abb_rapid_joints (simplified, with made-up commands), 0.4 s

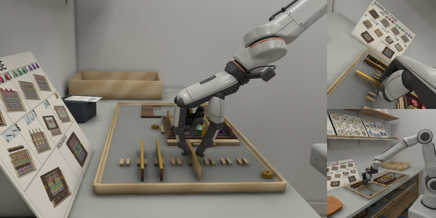R joints -23 7 116 -52 29 56, 633 185 50, 9 0 -100, 99 -8 9, 3, tips 21 49 176, 22 84 178, 9 62 105, -14 57 94, -30 56 84. Torso joints 373. Base. Camera 765 954 332, -7 -97 -23, -100 7 2
MoveAbsJ [-22.5,7.3,115.7,-52.4,28.7,56.1], v10, fine, tool0;
g_MoveTo 3.0;
Set_thumb [21.2,48.9,176.2];
Set_index [22.2,84.1,178.2];
Set_middle [9.1,62.3,105.1];
Set_ring [-13.7,56.8,94.1];
Set_little [-30.0,55.6,84.1];
Set_torso [372.8];
Set_base [0.0,0.0,0.0];

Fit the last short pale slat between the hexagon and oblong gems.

g_MoveTo 0.0;
Set_thumb [21.2,53.8,176.3];
Set_index [23.2,76.8,178.4];
Set_middle [8.3,62.4,104.9];
Set_ring [-13.8,56.8,93.4];
Set_little [-29.7,55.7,83.4];
